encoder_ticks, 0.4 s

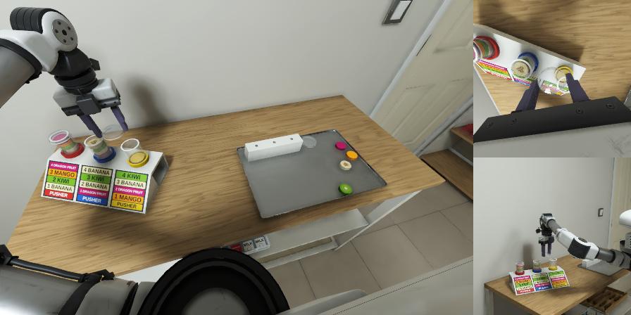R joints -73 106 74 93 72 104 146, 703 201 182, 0 0 -100, 16 -99 0, 53. Torso joints 567. Base. Head -15 49. Camera 245 -20 506, 63 -17 -75, -26 -97 0
1219,3259,2895,3111,2869,3227,3708,53,567,0,0,2048,1875,2604

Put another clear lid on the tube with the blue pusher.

1217,3241,2922,3009,2918,3229,3824,48,567,0,0,2048,1875,2604
